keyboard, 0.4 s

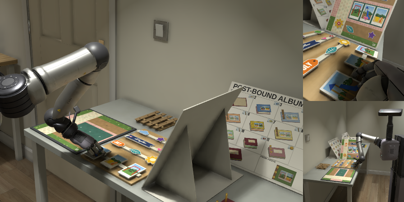R -179 681 1270, 39 82 42, 74 0 -67, 43, tips 13 1 105, 13 78 105, 5 36 63, -9 34 56. Base. Camera 1509, 1 35 94, 100 -3 0

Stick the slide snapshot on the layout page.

> d2 r1 w2 x3 thumb 0 3 0 index -1 -5 0
